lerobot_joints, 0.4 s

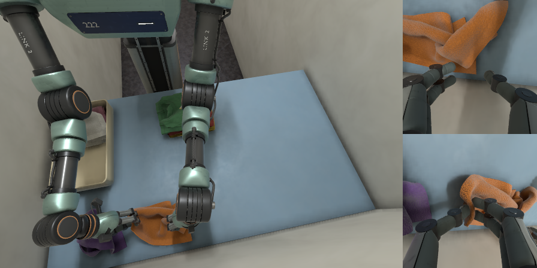R joints 36 -11 54 16 -89 -117, 590 -44 63, -2 41 -91, -54 76 36, 0, tips 0 -7 142, 12 10 145, -12 10 145. L joints 27 -9 78 -1 -94 -80, 595 141 97, 17 -13 -98, -10 98 -15, 44, tips 0 31 146, 12 -30 147, -12 -30 147. Torso joints 756. Base. Camera 581 188 760, -40 1 -92, 3 100 0
{"right_j1.pos": 35.8, "right_j2.pos": -10.6, "right_j3.pos": 53.9, "right_j4.pos": 15.7, "right_j5.pos": -88.6, "right_j6.pos": -116.7, "right_grip.pos": 0, "right_thumb_x.pos": 0.0, "right_thumb_y.pos": -7.0, "right_thumb_z.pos": 141.5, "right_index_x.pos": 11.5, "right_index_y.pos": 10.2, "right_index_z.pos": 145.0, "right_middle_x.pos": -11.5, "right_middle_y.pos": 10.0, "right_middle_z.pos": 145.3, "left_j1.pos": 26.9, "left_j2.pos": -9.0, "left_j3.pos": 77.6, "left_j4.pos": -0.9, "left_j5.pos": -94.5, "left_j6.pos": -80.1, "left_grip.pos": 35, "left_thumb_x.pos": 0.0, "left_thumb_y.pos": 31.2, "left_thumb_z.pos": 145.7, "left_index_x.pos": 11.5, "left_index_y.pos": -29.9, "left_index_z.pos": 146.5, "left_middle_x.pos": -11.5, "left_middle_y.pos": -29.5, "left_middle_z.pos": 146.7, "t1.pos": 755.5, "forward.pos": 0.0, "left.pos": 0.0, "turn_left.pos": 0.0}

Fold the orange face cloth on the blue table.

{"right_j1.pos": 35.6, "right_j2.pos": -10.6, "right_j3.pos": 54.1, "right_j4.pos": 15.8, "right_j5.pos": -88.7, "right_j6.pos": -116.8, "right_grip.pos": 0, "right_thumb_x.pos": 0.0, "right_thumb_y.pos": 12.5, "right_thumb_z.pos": 130.3, "right_index_x.pos": 11.5, "right_index_y.pos": -9.0, "right_index_z.pos": 135.6, "right_middle_x.pos": -11.5, "right_middle_y.pos": -9.7, "right_middle_z.pos": 135.9, "left_j1.pos": 33.8, "left_j2.pos": -10.6, "left_j3.pos": 62.9, "left_j4.pos": -4.8, "left_j5.pos": -88.3, "left_j6.pos": -84.1, "left_grip.pos": 35, "left_thumb_x.pos": 0.0, "left_thumb_y.pos": 31.6, "left_thumb_z.pos": 146.1, "left_index_x.pos": 11.5, "left_index_y.pos": -30.3, "left_index_z.pos": 146.6, "left_middle_x.pos": -11.5, "left_middle_y.pos": -29.9, "left_middle_z.pos": 146.8, "t1.pos": 755.5, "forward.pos": 0.1, "left.pos": -0.1, "turn_left.pos": 0.0}
